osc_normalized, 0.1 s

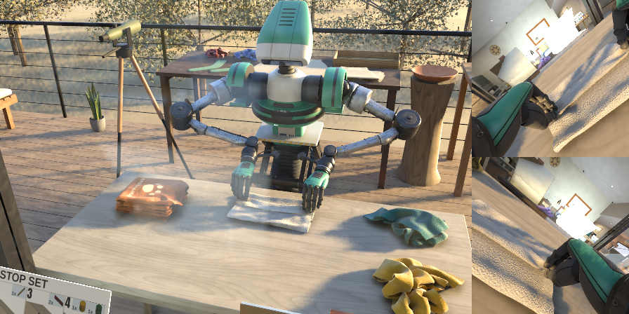R 480 -57 836, 41 2 -91, 91 4 41, 0, tips 13 37 124, 21 53 126, 3 52 125, -13 47 122, -27 49 109. L 479 176 835, 40 -9 -91, -90 18 -41, 0, tips 14 -39 124, 22 -51 126, 4 -48 126, -12 -47 122, -27 -49 109. Base. Camera 1860 401 1733, -84 -30 -45, -32 95 -4

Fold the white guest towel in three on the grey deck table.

[-0.006, 0.000, -0.002, 0.000, 0.000, 0.000, 1.00, -0.013, -0.150, 0.063, 0.013, 0.132, 0.044, 0.000, 0.081, 0.013, 0.000, 0.044, 0.000, 0.000, 0.044, 0.000, -0.007, -0.001, -0.001, 0.000, 0.000, 0.000, 1.00, -0.018, 0.150, 0.063, 0.007, -0.112, 0.031, -0.008, -0.095, 0.019, 0.000, -0.063, 0.000, 0.000, -0.044, 0.000, 0.000, 0.000, 0.000]
